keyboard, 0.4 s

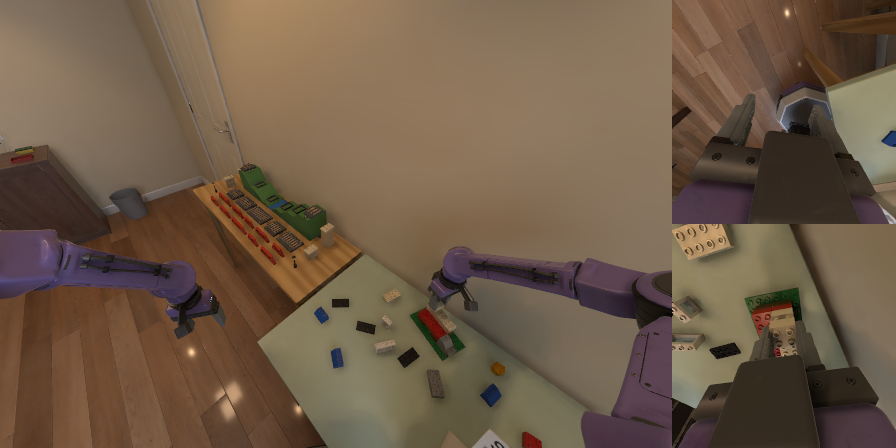R 335 677 390, 0 100 0, 91 0 41, 30. L -369 630 301, 0 100 0, 98 0 20, 73. Base. Camera 772, 0 65 76, 100 0 0

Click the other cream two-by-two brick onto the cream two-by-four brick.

R> a1 f6 x30
